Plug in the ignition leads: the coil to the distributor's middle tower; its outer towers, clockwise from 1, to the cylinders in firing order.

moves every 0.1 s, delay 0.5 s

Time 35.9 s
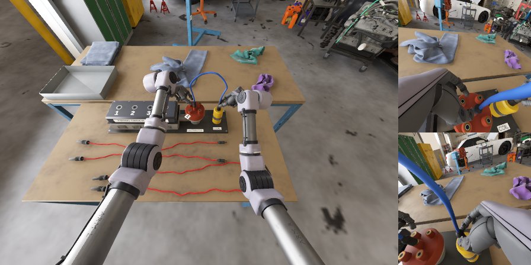C559 R530633372428569505526519595002t514535624i521558625m505545563r488543556l472540551e549621268 L488631376564575481503473404016t515475624i522432625m505457574r489460566l473463559e458599279 E500559

L507503495503500498500
L508504496
L507502498500501499500
hold
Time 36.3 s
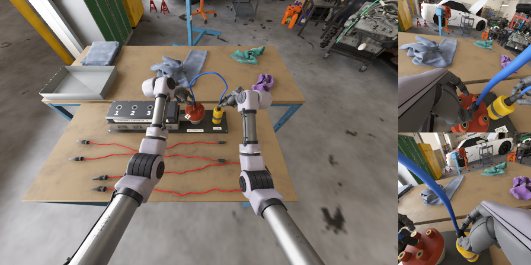C559 R530633372428569505526519595002t514535624i521558625m505545563r488543556l472540551e549621268 L489631374568572487502480402016t515475624i522432625m505457574r489460566l473463559e458608275 E500559

L500501499500500500500
hold
L500501499
Lt500497500i500502500
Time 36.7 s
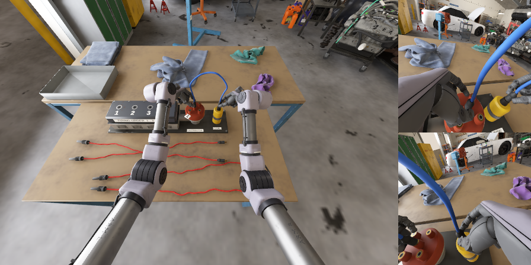C559 R530633372428569505526519595002t514535624i521557625m505545563r488543556l472540551e549621268 L492632373570571489501484401016t515475624i522432625m505457574r489460566l473463559e460611273 E500559

L500501499t500495500i500504500
hold
Lt500495500i500504500
Lt500496500i500504500
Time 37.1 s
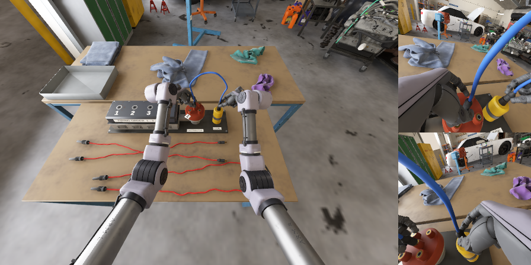C559 R530633372428569505526519595002t514535624i521558625m505545563r488543556l472540551e549621268 L492632373570571489501484401016t515475624i522432625m505457574r489460566l473463559e460611273 E500559

Lt500498500i500504500
Lt500502500i500504500
Lt500502500i500504500
Li500504500
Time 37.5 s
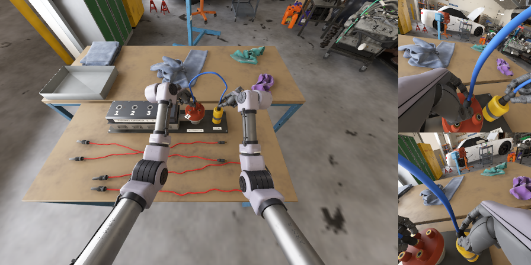C559 R530633372428569505526519595002t514535624i521558625m505545563r488543556l472540551e549621268 L492632373570571489501484401009t515470624i522436625m505457574r489460566l473463559e460611273 E500559

Lt500498500i500501500
Lt501490497i500507497m500500498r500500499l500500499
Lt501486496i499511495m500500497r500500497l500500497
Rt508535483 Lt501490497i499509496m500500497
